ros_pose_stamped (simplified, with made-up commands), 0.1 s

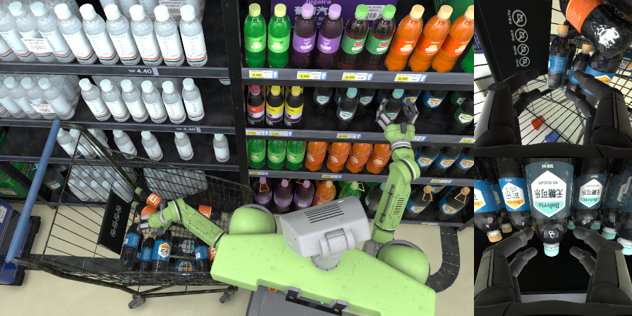R 677 -157 1227, 98 21 0, -21 98 1, 62, tips 19 -38 147, 18 40 147, -18 37 146, -18 -37 146. L 155 697 747, -22 63 -75, 19 -72 -66, 53, tips 19 39 147, 18 -30 146, -18 -29 145, -18 29 145. Base. Camera -251 86 2432, 43 17 -88, 27 -96 -5
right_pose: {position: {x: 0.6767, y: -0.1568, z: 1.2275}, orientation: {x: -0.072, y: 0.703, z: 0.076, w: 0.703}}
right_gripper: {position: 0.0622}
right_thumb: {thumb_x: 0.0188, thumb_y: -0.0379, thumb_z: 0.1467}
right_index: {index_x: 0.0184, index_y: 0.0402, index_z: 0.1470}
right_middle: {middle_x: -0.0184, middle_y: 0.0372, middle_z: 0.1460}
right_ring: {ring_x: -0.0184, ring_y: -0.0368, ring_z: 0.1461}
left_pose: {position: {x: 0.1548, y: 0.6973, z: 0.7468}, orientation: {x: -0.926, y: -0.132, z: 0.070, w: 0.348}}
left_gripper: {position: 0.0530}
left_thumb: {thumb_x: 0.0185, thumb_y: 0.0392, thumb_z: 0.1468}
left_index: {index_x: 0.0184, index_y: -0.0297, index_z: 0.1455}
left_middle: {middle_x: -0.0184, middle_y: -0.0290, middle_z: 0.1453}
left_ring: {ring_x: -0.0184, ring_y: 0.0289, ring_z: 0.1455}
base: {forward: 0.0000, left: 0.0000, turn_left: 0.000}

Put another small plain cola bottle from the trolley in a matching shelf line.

right_pose: {position: {x: 0.6387, y: -0.1562, z: 1.2233}, orientation: {x: -0.089, y: 0.711, z: 0.088, w: 0.692}}
right_gripper: {position: 0.0593}
right_thumb: {thumb_x: 0.0188, thumb_y: -0.0380, thumb_z: 0.1463}
right_index: {index_x: 0.0184, index_y: 0.0381, index_z: 0.1468}
right_middle: {middle_x: -0.0184, middle_y: 0.0372, middle_z: 0.1470}
right_ring: {ring_x: -0.0184, ring_y: -0.0372, ring_z: 0.1461}
left_pose: {position: {x: 0.1346, y: 0.7035, z: 0.7155}, orientation: {x: -0.891, y: -0.110, z: 0.098, w: 0.429}}
left_gripper: {position: 0.0696}
left_thumb: {thumb_x: 0.0185, thumb_y: 0.0435, thumb_z: 0.1461}
left_index: {index_x: 0.0184, index_y: -0.0432, index_z: 0.1465}
left_middle: {middle_x: -0.0184, middle_y: -0.0432, middle_z: 0.1466}
left_ring: {ring_x: -0.0184, ring_y: 0.0430, ring_z: 0.1468}
